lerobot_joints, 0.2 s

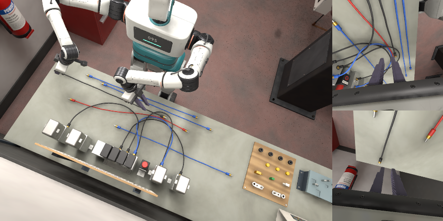R joints 123 67 -127 120 -107 97 -51, 412 -441 110, 11 -50 -86, 98 17 2, 21. L joints 114 3 -111 93 -74 100 -16, 414 84 128, 7 50 -87, -99 15 0, 21. Torso joints 379. Base. Camera 780 214 1241, -33 -1 -94, -37 92 12
{"right_j1.pos": 122.9, "right_j2.pos": 66.6, "right_j3.pos": -126.6, "right_j4.pos": 119.7, "right_j5.pos": -106.6, "right_j6.pos": 97.2, "right_j7.pos": -50.6, "right_grip.pos": 17, "left_j1.pos": 113.5, "left_j2.pos": 2.8, "left_j3.pos": -110.6, "left_j4.pos": 92.9, "left_j5.pos": -74.3, "left_j6.pos": 100.1, "left_j7.pos": -16.0, "left_grip.pos": 17, "t1.pos": 378.9, "forward.pos": 0.0, "left.pos": 0.0, "turn_left.pos": 0.0}

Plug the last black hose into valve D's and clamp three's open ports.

{"right_j1.pos": 121.6, "right_j2.pos": 71.7, "right_j3.pos": -128.2, "right_j4.pos": 116.2, "right_j5.pos": -108.5, "right_j6.pos": 97.8, "right_j7.pos": -51.0, "right_grip.pos": 17, "left_j1.pos": 110.5, "left_j2.pos": -2.9, "left_j3.pos": -110.9, "left_j4.pos": 87.8, "left_j5.pos": -71.3, "left_j6.pos": 100.1, "left_j7.pos": -7.8, "left_grip.pos": 17, "t1.pos": 378.5, "forward.pos": 0.0, "left.pos": 0.0, "turn_left.pos": 0.0}
